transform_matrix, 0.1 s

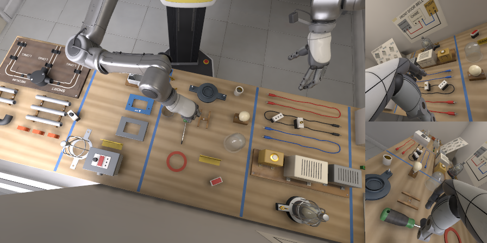R 624 -20 953, -1 0 -100, 41 91 0, 13, tips 16 30 122, 18 72 124, 7 47 80, -11 43 71. L 512 378 1080, 0 0 -100, -97 -26 0, 104, tips 9 10 133, 25 -112 135, 6 -113 135, -11 -113 131. Base. Camera 865 -52 1675, -27 2 -96, 2 100 2
right matrix: -0.913 0.407 -0.010 0.624 0.407 0.913 0.004 -0.020 0.011 -0.001 -1.000 0.953; gripper: 0.013; thumb: 0.016 0.030 0.122; index: 0.018 0.072 0.124; middle: 0.007 0.047 0.080; ring: -0.011 0.043 0.071
left matrix: 0.259 -0.966 0.002 0.512 -0.966 -0.259 -0.004 0.378 0.004 -0.001 -1.000 1.080; gripper: 0.104; thumb: 0.009 0.010 0.133; index: 0.025 -0.112 0.135; middle: 0.006 -0.113 0.135; ring: -0.011 -0.113 0.131
base: 0.000 0.000 0.000

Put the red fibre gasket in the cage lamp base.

right matrix: -0.782 0.623 -0.003 0.681 0.623 0.782 -0.001 -0.051 0.002 -0.003 -1.000 0.953; gripper: 0.012; thumb: 0.016 0.031 0.122; index: 0.018 0.071 0.124
left matrix: 0.259 -0.966 0.002 0.512 -0.966 -0.259 -0.004 0.379 0.005 -0.001 -1.000 1.080
